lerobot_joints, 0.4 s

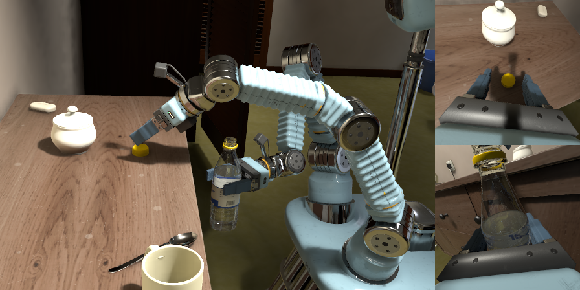R joints -34 25 14 135 -151 67 -34, 489 94 759, 93 37 -2, 37 -93 0, 73. L joints -32 28 -35 54 20 61 146, 678 159 929, 65 -36 -67, -48 -88 0, 65. Torso joints 235. Camera 731 1200 1398, -18 -88 -43, -98 17 7
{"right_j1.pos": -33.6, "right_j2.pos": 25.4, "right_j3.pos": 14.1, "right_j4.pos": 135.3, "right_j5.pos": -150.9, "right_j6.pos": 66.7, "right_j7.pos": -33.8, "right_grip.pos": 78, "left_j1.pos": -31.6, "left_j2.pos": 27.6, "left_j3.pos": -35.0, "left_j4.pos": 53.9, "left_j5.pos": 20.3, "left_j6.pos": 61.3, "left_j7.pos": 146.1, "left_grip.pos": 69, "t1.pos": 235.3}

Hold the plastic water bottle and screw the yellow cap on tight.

{"right_j1.pos": -33.6, "right_j2.pos": 25.2, "right_j3.pos": 14.2, "right_j4.pos": 135.3, "right_j5.pos": -150.8, "right_j6.pos": 66.6, "right_j7.pos": -33.9, "right_grip.pos": 72, "left_j1.pos": -31.7, "left_j2.pos": 28.7, "left_j3.pos": -36.0, "left_j4.pos": 49.6, "left_j5.pos": 17.9, "left_j6.pos": 70.9, "left_j7.pos": 147.6, "left_grip.pos": 69, "t1.pos": 235.5}
